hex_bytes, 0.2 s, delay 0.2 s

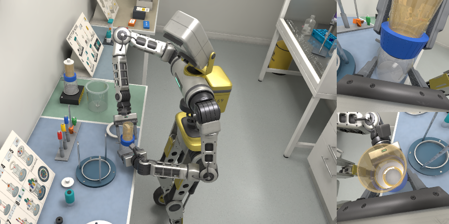R -66 1133 1152, 20 78 -59, -94 -1 -33, 70. L -63 1212 1147, -44 37 82, 88 0 47, 79. Base. Camera 2048, 8 63 77, 99 -12 0

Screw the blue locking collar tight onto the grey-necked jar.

8037F380569B7FA9C76E88008008008008008005B3800800800
